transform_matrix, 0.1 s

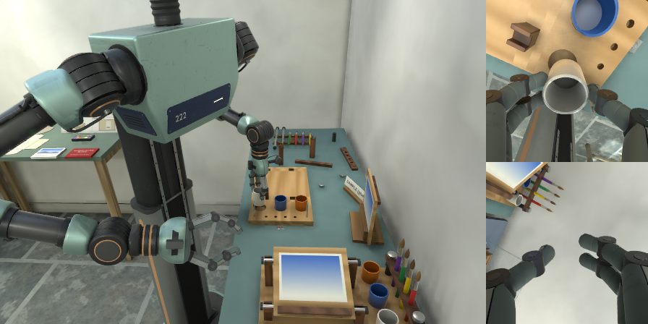R 343 -182 311, 70 69 -19, -23 47 85, 26, tips 0 -22 146, 12 21 147, -12 21 147. L 113 250 98, -3 -4 -100, 81 -58 -1, 39, tips 0 28 145, 12 -28 146, -12 -28 146. Base. Camera 678 -563 767, -54 69 -48, 81 58 -6
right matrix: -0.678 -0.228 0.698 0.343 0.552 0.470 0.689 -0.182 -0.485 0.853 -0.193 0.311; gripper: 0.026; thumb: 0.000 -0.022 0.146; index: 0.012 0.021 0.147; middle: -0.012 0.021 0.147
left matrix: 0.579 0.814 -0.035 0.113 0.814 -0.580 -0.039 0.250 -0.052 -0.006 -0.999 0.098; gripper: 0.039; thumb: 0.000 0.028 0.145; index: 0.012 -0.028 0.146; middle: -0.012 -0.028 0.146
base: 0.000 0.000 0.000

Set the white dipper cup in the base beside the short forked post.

left matrix: 0.544 0.839 -0.009 0.113 0.839 -0.544 0.014 0.249 0.007 -0.015 -1.000 0.083; gripper: 0.024; thumb: 0.000 0.014 0.142; index: 0.012 -0.017 0.144; middle: -0.012 -0.017 0.144
